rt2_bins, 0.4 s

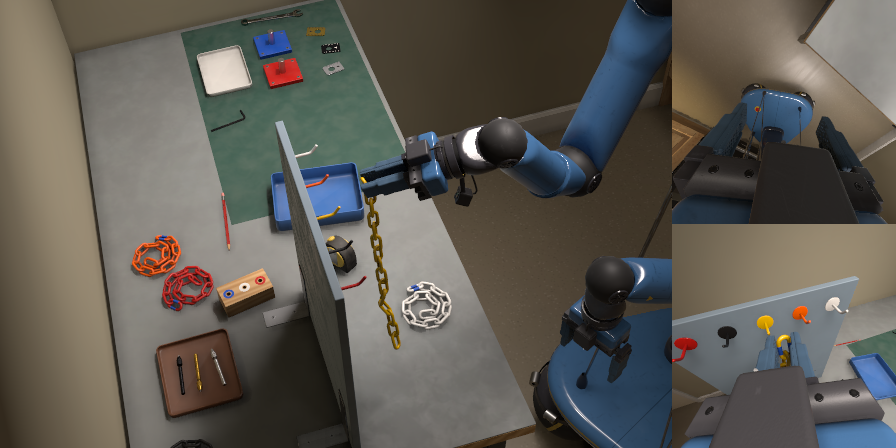R 650 -342 491, 71 -62 -33, -63 -77 9, 19. L 461 10 163, 0 0 -100, 0 -100 0, 94. Base. Camera 1322 465 1626, -38 -52 -76, -75 66 -7

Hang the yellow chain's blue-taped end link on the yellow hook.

0 142 123 125 128 128 128 210 128 128 128 128 128 128 0 128 128 128
